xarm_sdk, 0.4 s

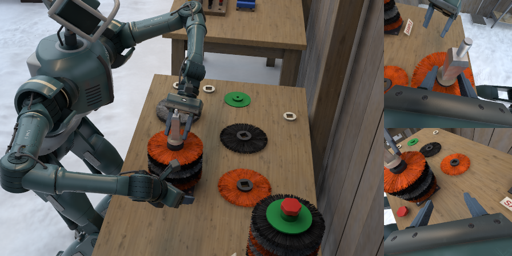R 506 -275 895, 25 70 -67, 94 -34 0, 74. L 423 -84 945, 0 -75 -66, -100 -2 2, 48. Base. Camera 849 -1239 1932, -24 75 -62, 94 33 3
right.set_servo_cartesian([506.1, -275.0, 895.1, -179.8, -48.0, 70.3])
right.set_gripper_position(574)
left.set_servo_cartesian([423.5, -83.5, 945.2, 178.3, -48.5, -87.5])
left.set_gripper_position(369)
base.move(0.0, 0.0, 0.0)

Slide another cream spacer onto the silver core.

right.set_servo_cartesian([506.0, -275.1, 894.9, -179.8, -48.0, 70.3])
left.set_servo_cartesian([423.5, -83.4, 932.6, 178.1, -48.4, -87.5])
left.set_gripper_position(293)
base.move(-0.1, -0.2, 0.0)
